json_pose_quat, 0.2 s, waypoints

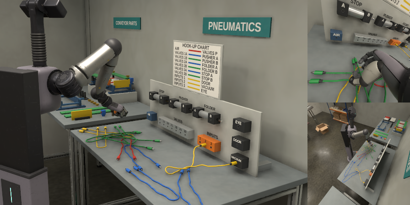R 457 -164 953, 45 16 -88, 33 -94 0, 16, tips 14 20 90, 14 59 92, 6 36 63, -8 34 55. Base. Camera -1117 -1304 1488, 84 49 -23, 51 -86 1
{"arm": {"position": [0.457, -0.164, 0.953], "rotation": [0.043, -0.956, -0.161, -0.242], "gripper": 0.016, "thumb": [0.014, 0.020, 0.090], "index": [0.014, 0.059, 0.092], "middle": [0.006, 0.036, 0.063], "ring": [-0.008, 0.034, 0.055]}, "base": [0.000, 0.000, 0.000]}

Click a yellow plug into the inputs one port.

{"arm": {"position": [0.457, -0.163, 0.953], "rotation": [0.042, -0.956, -0.161, -0.242], "index": [0.014, 0.060, 0.092]}}
